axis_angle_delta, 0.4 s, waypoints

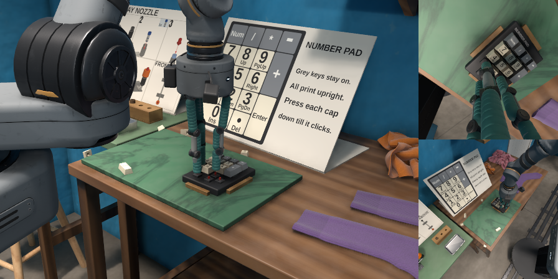R 459 -131 837, 0 0 -100, 97 -25 0, 27. Camera -237 -482 1197, 83 41 -37, 44 -90 1

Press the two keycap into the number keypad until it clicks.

position: -0.6 -1.8 0.3; rotation: -0.68 0.73 0.03 2.1
